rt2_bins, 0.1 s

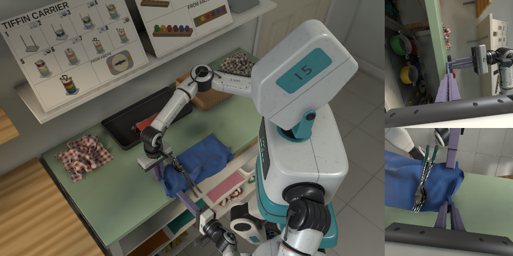R 510 -87 793, -4 -4 -100, 72 69 -6, 10. L 418 -9 785, 69 -73 1, 0 0 100, 3. Base. Camera 342 685 1942, 3 -67 -74, -100 -5 0

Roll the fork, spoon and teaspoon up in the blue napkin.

0 128 128 130 128 128 128 243 128 128 129 132 123 128 245 128 128 128
